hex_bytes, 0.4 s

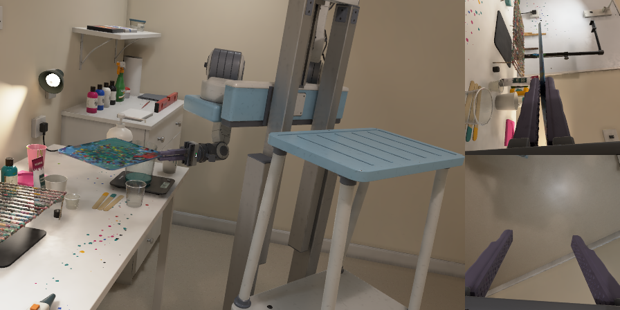R 368 263 2022, 0 100 0, -75 0 66, 80. L -171 464 1464, -76 -1 -65, 1 -100 0, 7. Camera 1408, 4 28 96, 99 -15 0

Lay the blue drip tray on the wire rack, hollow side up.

80080080080080080000089C83DC2E7FD94D804FFF
